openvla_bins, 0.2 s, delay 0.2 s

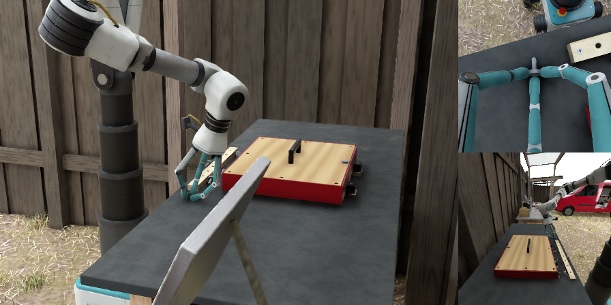R -93 109 1369, -31 83 46, 86 4 50, 10, tips 0 -15 200, 14 7 200, -3 2 198. Base. Camera 521, 0 -96 -30

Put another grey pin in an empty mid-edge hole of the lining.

131 113 123 132 127 124 0 128 128 128 128 128 128 128 128 128 128 128 128
